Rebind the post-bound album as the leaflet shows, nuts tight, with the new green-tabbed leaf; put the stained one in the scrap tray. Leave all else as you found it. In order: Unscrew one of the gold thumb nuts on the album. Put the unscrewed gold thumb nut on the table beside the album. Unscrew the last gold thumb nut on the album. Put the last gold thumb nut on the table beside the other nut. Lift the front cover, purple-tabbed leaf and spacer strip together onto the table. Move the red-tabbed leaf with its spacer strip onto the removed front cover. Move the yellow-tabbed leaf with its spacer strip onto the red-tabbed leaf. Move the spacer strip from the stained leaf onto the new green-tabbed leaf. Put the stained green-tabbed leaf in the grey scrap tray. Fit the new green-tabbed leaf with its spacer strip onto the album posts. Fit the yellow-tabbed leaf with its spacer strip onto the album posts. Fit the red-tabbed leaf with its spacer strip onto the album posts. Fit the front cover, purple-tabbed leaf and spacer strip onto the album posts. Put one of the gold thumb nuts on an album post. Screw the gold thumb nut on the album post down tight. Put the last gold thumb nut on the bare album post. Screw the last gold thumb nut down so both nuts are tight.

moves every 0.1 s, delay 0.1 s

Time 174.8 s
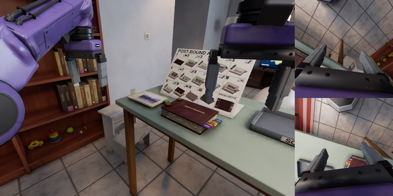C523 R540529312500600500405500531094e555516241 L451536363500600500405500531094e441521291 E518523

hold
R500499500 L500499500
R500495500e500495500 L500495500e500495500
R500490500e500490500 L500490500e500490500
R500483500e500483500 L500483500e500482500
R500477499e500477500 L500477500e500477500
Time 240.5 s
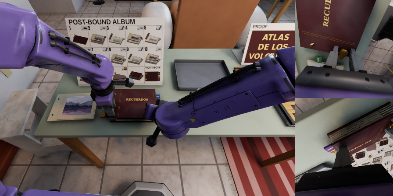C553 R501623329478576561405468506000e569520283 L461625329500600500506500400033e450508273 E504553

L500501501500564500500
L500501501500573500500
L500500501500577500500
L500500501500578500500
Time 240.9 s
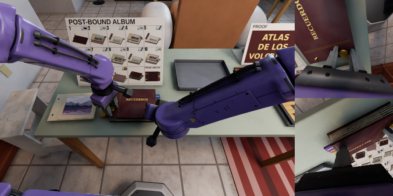C553 R501623329478576561405468506000e569520283 L461625329500600500447500415033e441508276 E504553

L500500501500578500500e455510514
L500500501500578500500
L500500501500578500500
L500500501500578500500
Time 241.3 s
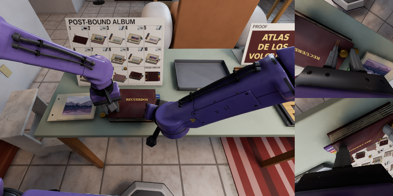C553 R501623329478576561405468505000e569520283 L462625329500600500402500481033e428511280 E504553

L500500501500578500500e456522514
L500500501500578500500
L500501501500578500500
L500501501501578500500
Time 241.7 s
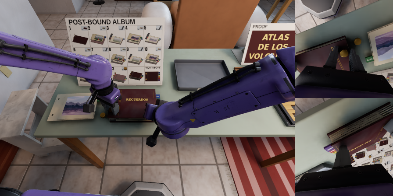C553 R501623329478576561405468505000e569520283 L462625329500600499419500559033e415517284 E504553

L500501501501579500500e464529511
L500500501500579500500
L500500501500578500500
L500500501500578500500e472531509
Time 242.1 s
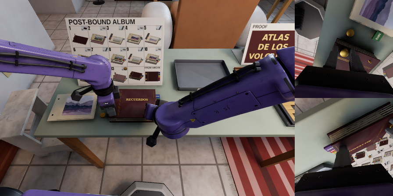C553 R501623329478576561405468505000e569520283 L462625329500600500488500599033e404525288 E504553

L499500501500578500500
L499500501500578500500
L499500501500578500500e480529506
L500501501500578500500
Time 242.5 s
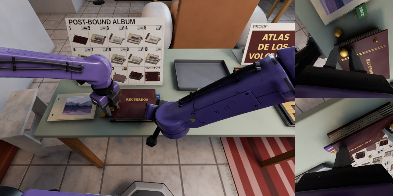C553 R501623329478576561405468505000e569520283 L462625329500600500563500577033e397534290 E504553

L500501500500579500500
L500501501500579500500
L500500500500579500500e487525504
L500500501500576499500
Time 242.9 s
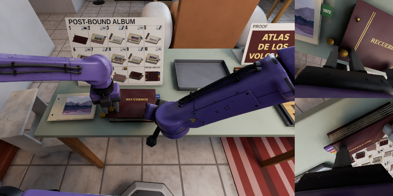C553 R501623329478576561405468505000e569520282 L461625329500600500600500507033e392541292 E504553

L500500501500563499500
L500500501500547499500
L500499501500528500500
hold
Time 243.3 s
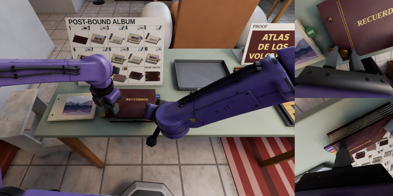C553 R501623329478576561405468505000e569520283 L461625329500600500584500445033e389548293 E504553

L500500500
L500501500500501500480
hold
hold
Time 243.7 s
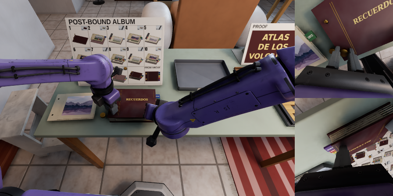C553 R501623329478576561405468505000e569520283 L461625329500600500579500439023e389548293 E504553

hold
L500500501500496500500
L500500500500477500500
L500501500500454500500e504489498
L500501500500435500500
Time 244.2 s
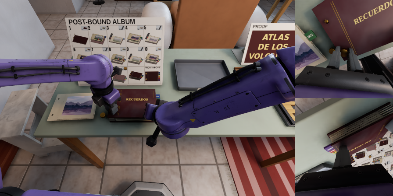C553 R501623329478576561405468505000e569520283 L461625329500600500582500443023e389548293 E504553

L500501500500425500500
L500501501500421500500e511477496
L500501501500420500500
L500501501500420500500
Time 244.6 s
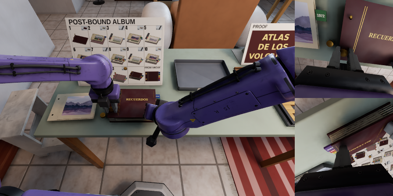C553 R501623329478576561405468505000e569520283 L462625329500600500600500509023e392542292 E504553

L500501501500419500500e516473494
L500501500500419500500
L500501500500419500500
L500501500500419500500e523472492
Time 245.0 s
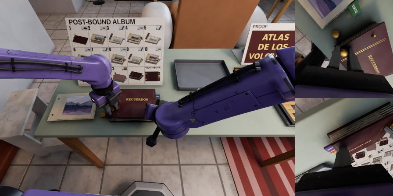C553 R501623329478576561405468506000e569520283 L462625330500600500560500580023e396534290 E504553

L500501500500419500500
L500501500499419500500
L500501500499419500500e532471490
L500501500499420500500
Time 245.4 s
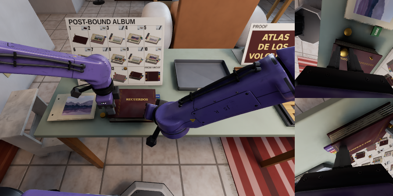C553 R501623329478576561405468506000e569520283 L462624329500600500481500598023e404525287 E504553

L500501500500420500500
L500501500500420500500e540474488
L500501500500419500500
L500501500500419500500
